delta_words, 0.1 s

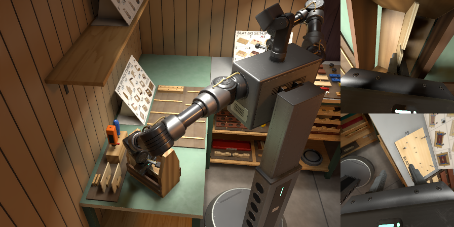R 556 1005 1625, -8 94 34, 36 -29 89, 62. L -136 1199 964, 20 95 23, -61 30 -73, 5. Base. Camera 1264, -2 65 76, 100 3 0

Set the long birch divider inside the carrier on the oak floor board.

R left 1 up 1 near 1 L right 0 tipaway 0 open 18 B500500500
